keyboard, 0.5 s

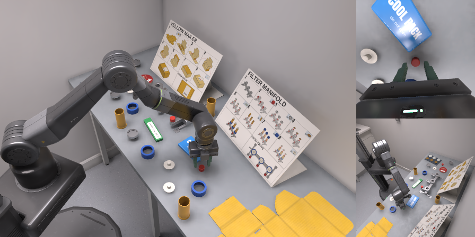R 101 1046 773, 1 100 0, 99 -1 10, 44. Base. Camera 1087, 0 71 70, 100 0 0

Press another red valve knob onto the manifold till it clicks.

> f20
